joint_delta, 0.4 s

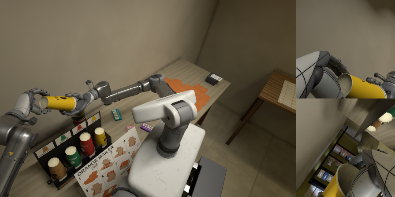R joints 47 60 -61 107 -3 26 -107, 611 -59 492, 18 78 59, 6 59 -80, 66, tips 12 10 134, 25 92 135, 6 93 135, -11 89 131. L joints 53 50 -33 123 68 -43 46, 615 20 555, 3 -72 -69, -71 47 -52, 51, tips 13 -17 134, 26 -83 135, 7 -85 135, -11 -45 62. Torso joints 883. Base. Camera 17 325 1164, 28 -67 -69, -87 -48 12

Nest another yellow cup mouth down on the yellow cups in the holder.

R502499500500500498502501t500499500i500501500m501501500r500500500 L500500500501499500500485t500494499i500503500m500503499r500500500 B500500500
